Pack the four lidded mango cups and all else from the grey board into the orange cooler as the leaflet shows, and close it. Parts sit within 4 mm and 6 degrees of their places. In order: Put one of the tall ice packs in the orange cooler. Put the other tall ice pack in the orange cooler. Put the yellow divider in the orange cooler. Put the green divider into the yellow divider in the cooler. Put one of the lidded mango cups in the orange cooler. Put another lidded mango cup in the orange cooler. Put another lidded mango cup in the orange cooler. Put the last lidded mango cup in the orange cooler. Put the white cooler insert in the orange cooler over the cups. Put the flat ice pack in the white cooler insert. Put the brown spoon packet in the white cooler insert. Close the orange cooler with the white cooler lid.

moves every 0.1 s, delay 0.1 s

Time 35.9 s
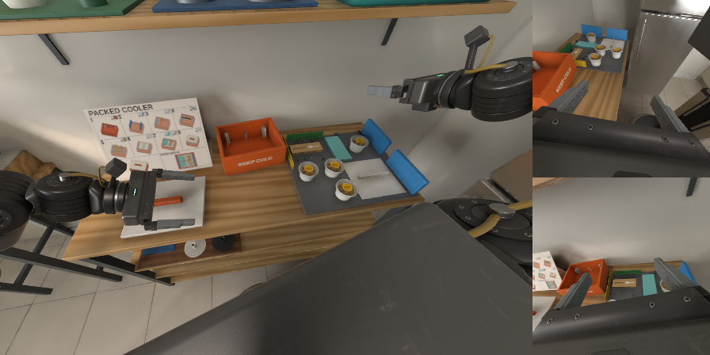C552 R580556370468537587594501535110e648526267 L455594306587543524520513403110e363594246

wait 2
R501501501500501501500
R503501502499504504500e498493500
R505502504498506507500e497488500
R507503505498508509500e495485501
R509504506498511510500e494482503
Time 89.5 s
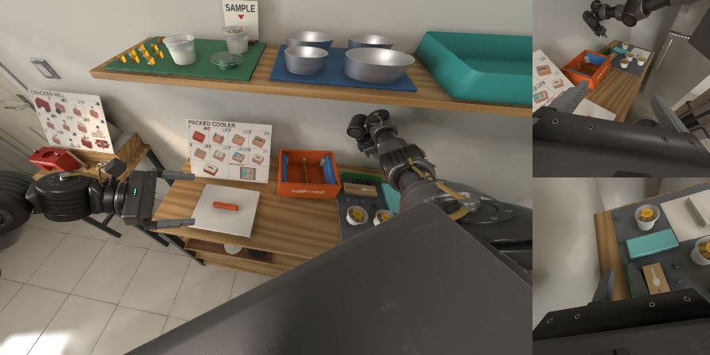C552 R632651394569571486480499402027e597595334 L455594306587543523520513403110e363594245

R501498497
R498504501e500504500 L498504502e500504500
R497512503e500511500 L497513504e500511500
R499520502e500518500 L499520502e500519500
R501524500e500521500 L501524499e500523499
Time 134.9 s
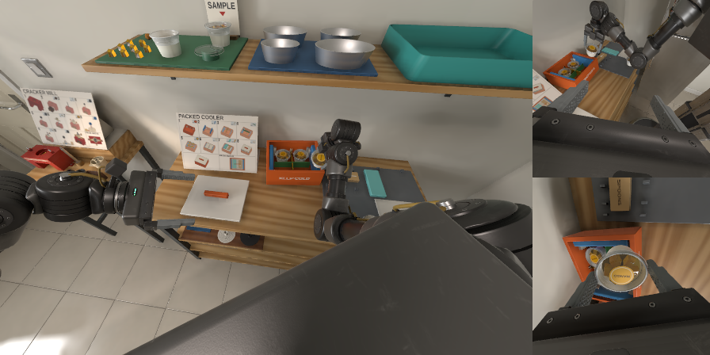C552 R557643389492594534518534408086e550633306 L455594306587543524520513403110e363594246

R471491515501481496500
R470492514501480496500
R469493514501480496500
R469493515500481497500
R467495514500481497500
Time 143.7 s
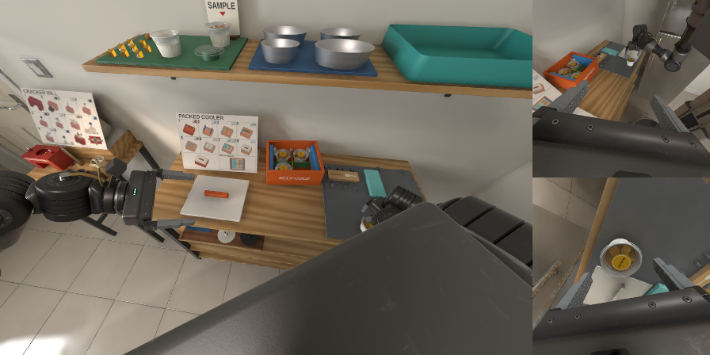C552 R611673325515598511445499583108e575642252 L455594306587543524520513403110e363594246

R502518501
R501513500
R501509500
R501506500
R501503501
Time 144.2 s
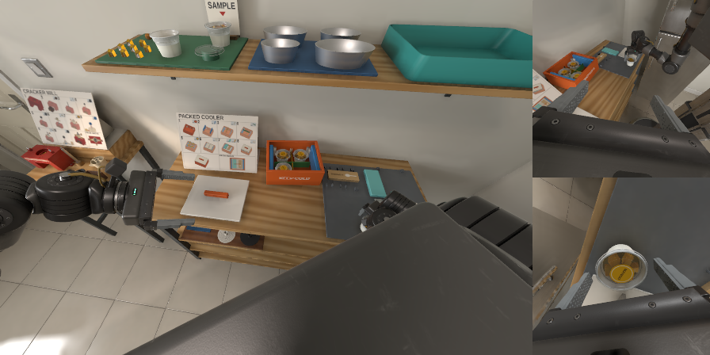C552 R612681325514598510445499583108e571643253 L455594306587543524520513403110e363594247

hold
R500500500
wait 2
R500500500500500500460
R500500500500500500460
R500500500500500500460
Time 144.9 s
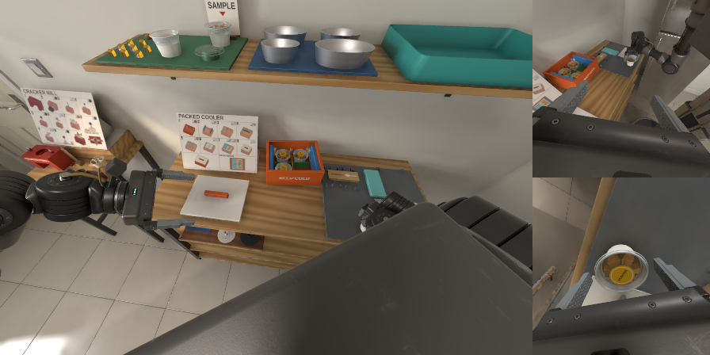C552 R612681325514598510444499583101e571643253 L455594306587543524520513403110e363594246

R500500500500500500460
R500500500500500500460
R500500500500500500490
R500498500500500500490
R500491500500500500490
R500483501500501500500
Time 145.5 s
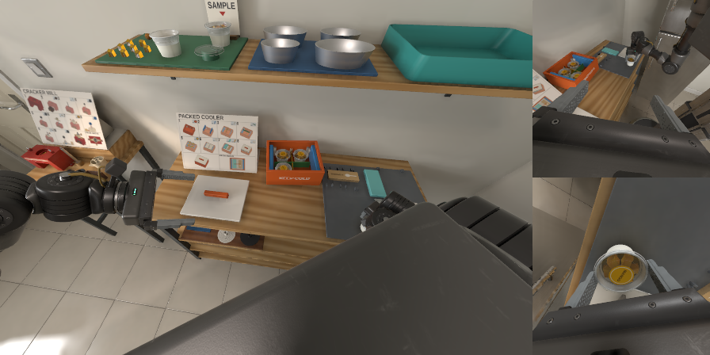C552 R612680325514598510444499583086e572643253 L455594306587543524520513403110e363594246

R499477506501503501500
R498475512502506502500
R497479522503511502500
R495485530504514503500
R494487535505516504500
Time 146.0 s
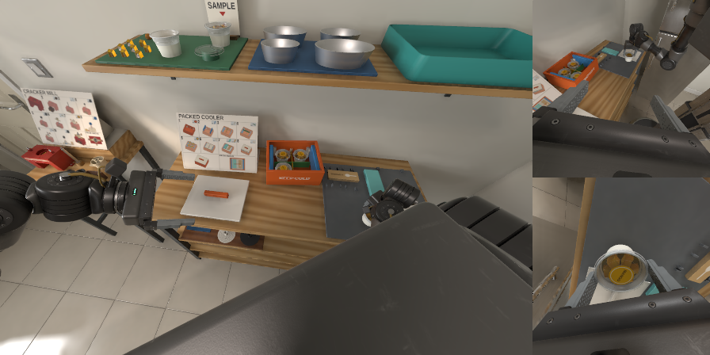C552 R611669334513598512458494590086e580642260 L455594306587543524520513403110e363594247

R493486537505517504500
R491486538505518504500
R490485538506518504500
R489485537506518504500
R488486537505518504500
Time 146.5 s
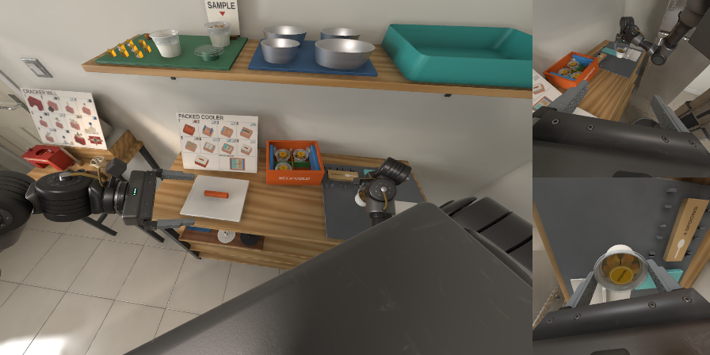C552 R606662354511598518490483598086e584639277 L455594306587543524520513403110e363594246

R486486537505518504500
R485486538505519504500
R483486537505518504500
R481486536505518504500
R477486535505518504500
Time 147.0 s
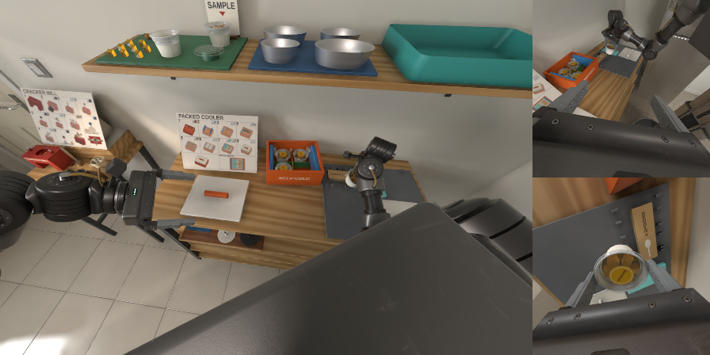C552 R597655374510597522525476594086e585634294 L455594306587543524520513403110e363594246

R474485536505518504500
R469486536504518504500
R464487535504518504500
R459488531503518504500
R454489528502516505500
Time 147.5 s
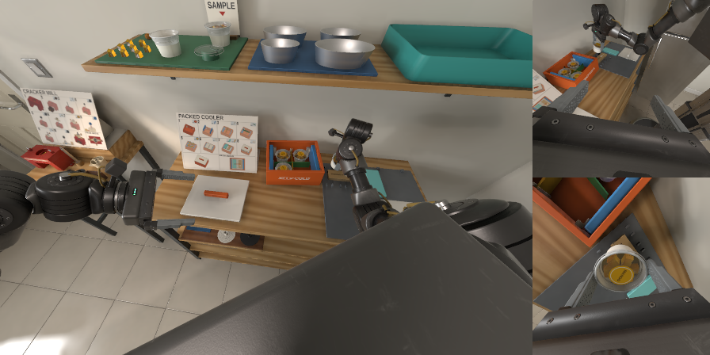C552 R580648392512596525557473578086e581627312 L455594306587543524520513403110e363594246

R450491523501513505500
R448493518501511504500
R450495512500509503500
R455497507499506503500
R466502503499503502500
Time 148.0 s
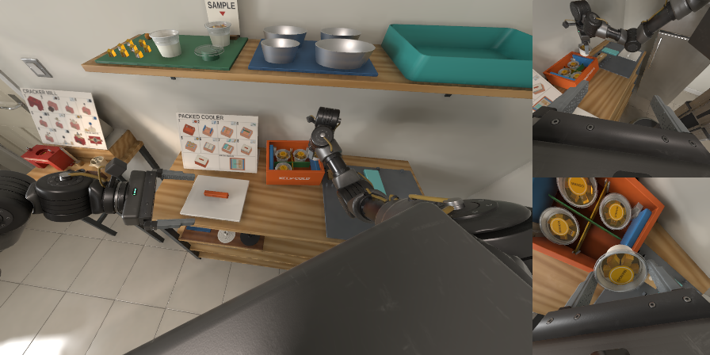C552 R555646401511597522572477565086e569621324 L455594306587543524520513403110e363594246

R476506501499502502500
R486509500
R494510500
R498508499
R500504499
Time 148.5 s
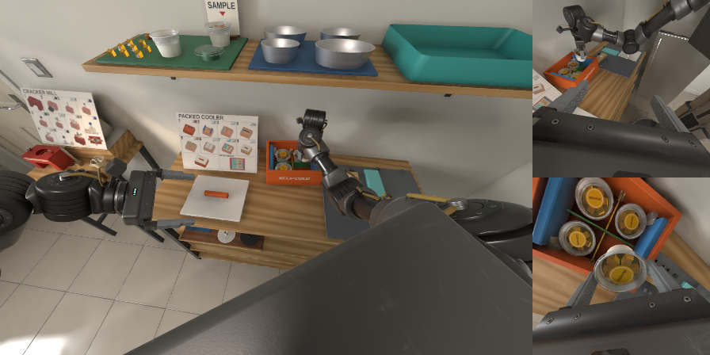C552 R548650402509597521574479564086e564621324 L455594306587543524520513403110e363594246

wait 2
R500499500
hold
R500499501
R500501503
R500503504499500500500
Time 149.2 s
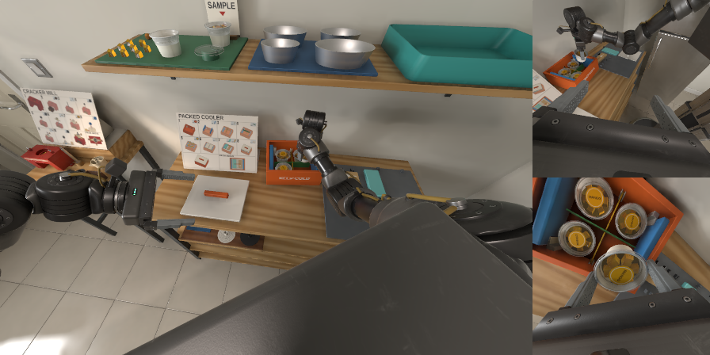C552 R548651402509597521574479564086e563621324 L455594306587543524520513403110e363594246

R500504505498500500500
R500505505497500499500
R500508502496500499500
R500509499494500500500
R501511498493500500500
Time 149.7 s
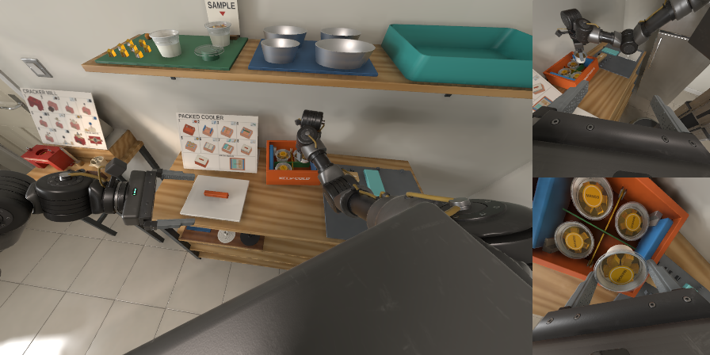C552 R548655404510598514574483565086e559619326 L455594306587543524520513403110e363594246

R500512498492500499500
R500514497491500499500
R500514497490500499500
R500514498490500499500
R500514498491500499500
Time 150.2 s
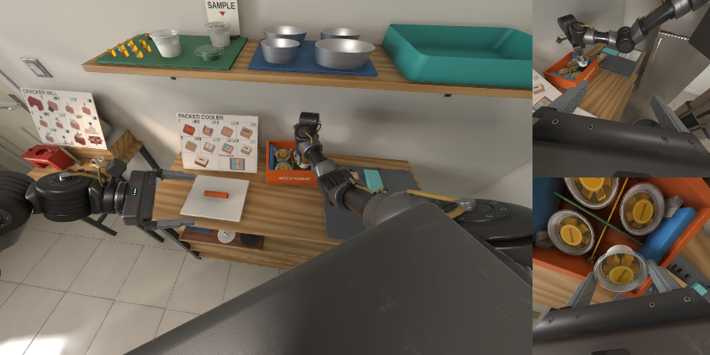C552 R548662403512599497574494567086e554615331 L455594306587543524520513403110e363594246

R500517497492500500500
R500519497494500500500
R500521498497500500500
R500522500499500500500
R500521500
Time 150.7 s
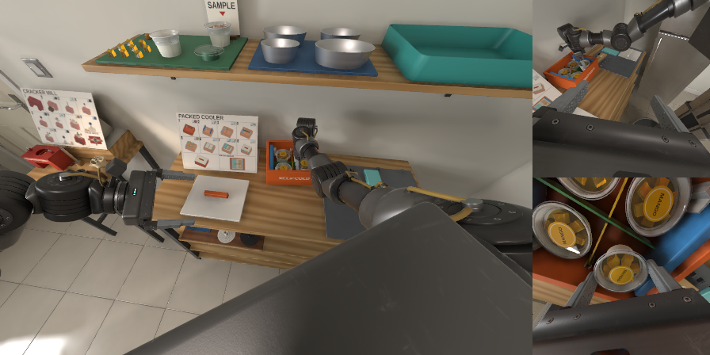C552 R548673402512598487574500568086e548611334 L455594306587543524520513403110e363594246

R500518500
R500514500
R500511500500500500510
R500506500500500500506
hold
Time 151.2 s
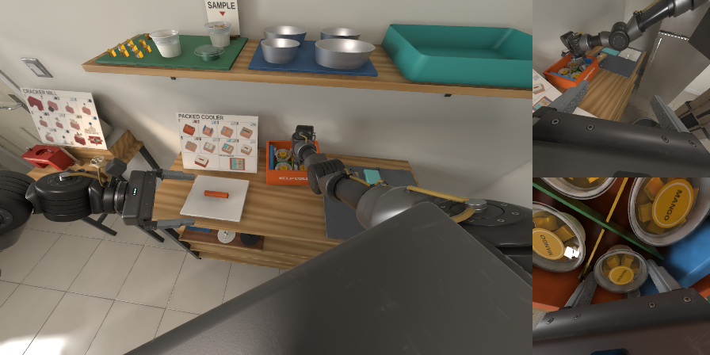C552 R548680402512598487574500568086e546609335 L455594306587543524520513403110e363594246

hold
hold
hold
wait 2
R499488501
R499475502
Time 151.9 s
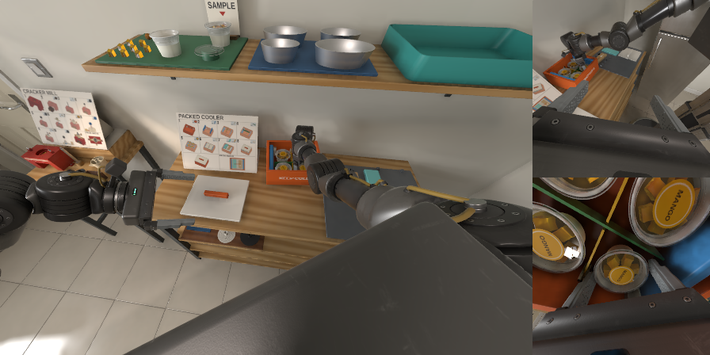C552 R548680402512598487574500568092e546609335 L455594306587543524520513403110e363594246

R498463502
R498458501500498499460
R501462503499489497460
R504472505498478495460
R507484506497470494460
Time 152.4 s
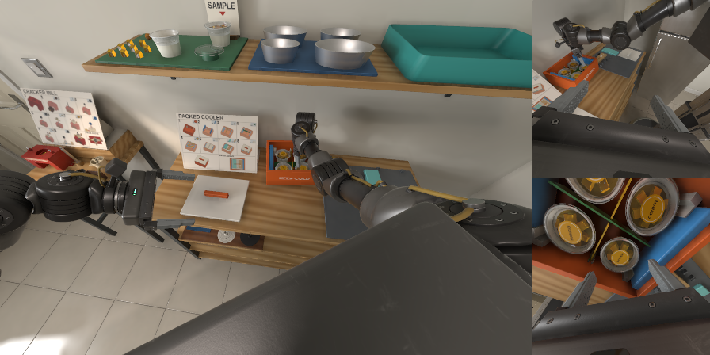C552 R548661404516598489566498575078e552609336 L455594306587543524520513403110e363594247

R509493505497466493471
R514497501498465492500
R518498495498465493500
R525500487499465493500
R530501481500465493500
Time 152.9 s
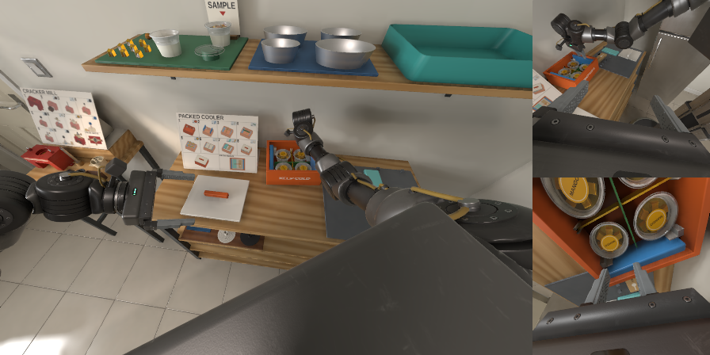C552 R555658404533594501508497600042e564616329 L455594306587543524520513403110e363594246

R536502474500467494500
R539503469500469495500
R541504466501472495500
R540504464502475496500e535522443
R540505463502478497500
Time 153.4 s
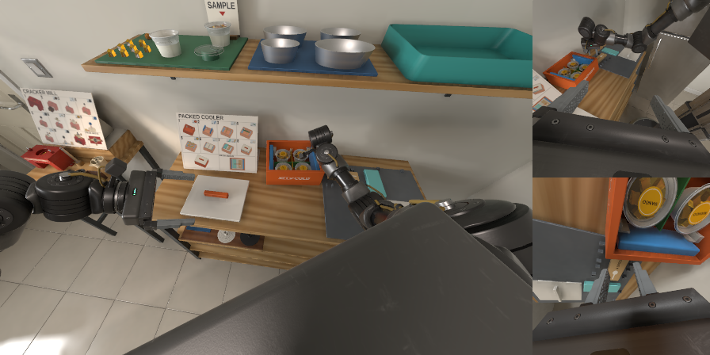C552 R574659389536590523451497587042e586629304 L455594306587543524520513403110e363594246

R539505463501480497500
R539505463501482497500
R538506463501482497500
R538506463500481497500
R539505463499480496500
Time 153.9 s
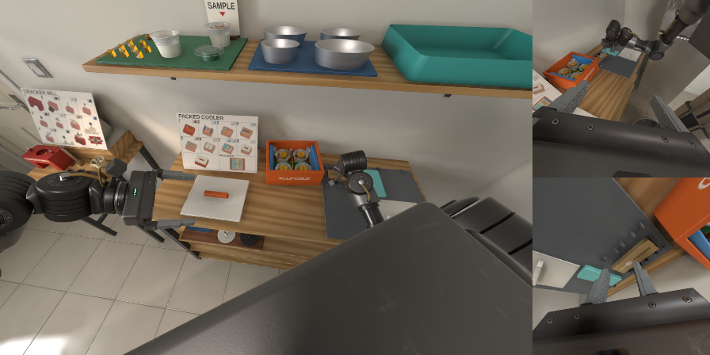C552 R594662369529588537423498563042e584640273 L454594306587543524520513403110e363594246

R541506463497479495500
R541508463494478494500
R539511464490475493500
R539513465487472492500
R536512470484471491500
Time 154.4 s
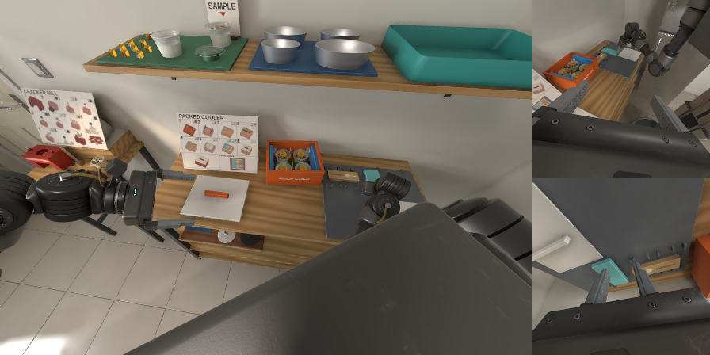C552 R616665349520590539403511523042e553643279 L455594306587543524520513403110e363594246

R533510476482472489500
R528510482480473488500
R523509488479474487500
R519507492478475486500
R518507495478476486500
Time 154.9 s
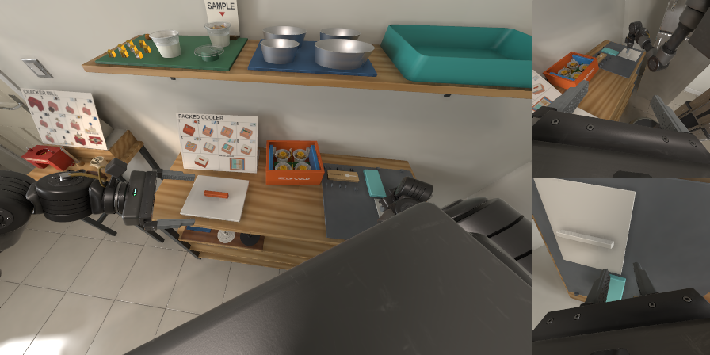C552 R631671339526595517411530466042e575643271 L454594306587543524520513403110e363594247

R518507496478475487500
R519506496479475487500
R519505496479476486500
R518505497479476486500
R518504497479476487500
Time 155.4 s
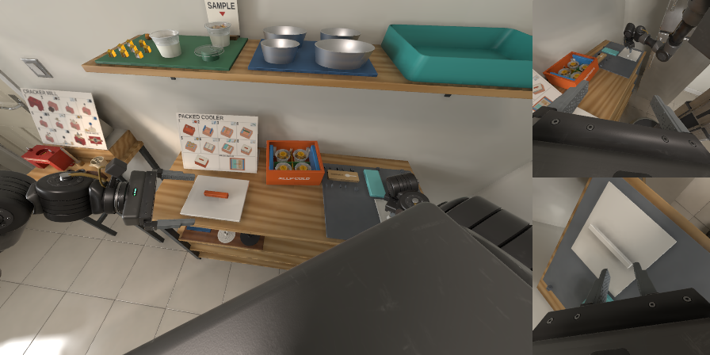C552 R641674337549587495446526420042e601633265 L455594306587543524520513403110e363594246

R517504498480477488500
R515503499483480489500
R513502499486484491500
R508501499490489494500
R505501500494493497500
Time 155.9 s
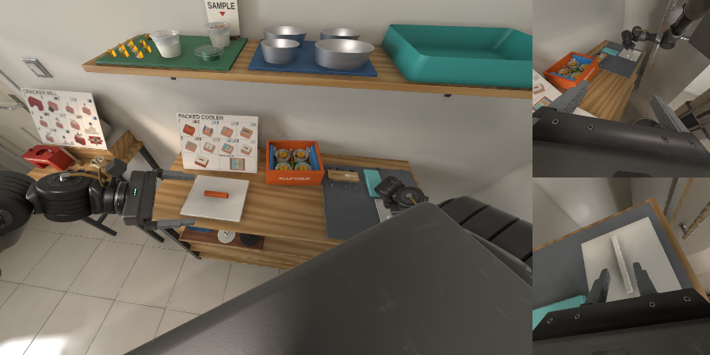C552 R649676336568573490482504402042e617623267 L455594306587543524520513403110e363594246

R502501500497496499500
R501500500499498499500
hold
hold
R505507500
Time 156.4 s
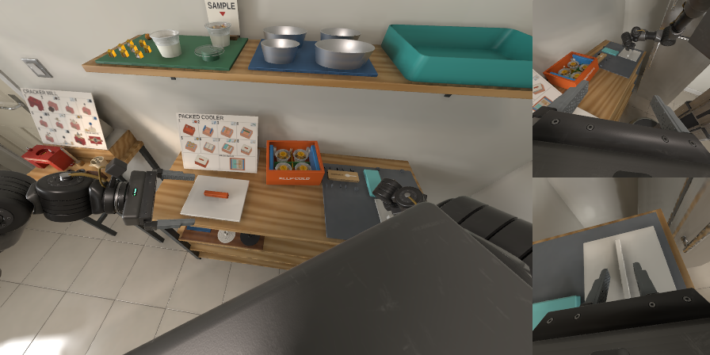C552 R650676336571570491488500401042e618622267 L455594306587543524520513403110e363594246

R511515500
R514520500
R513521499
R510517499500499501500
R507512498
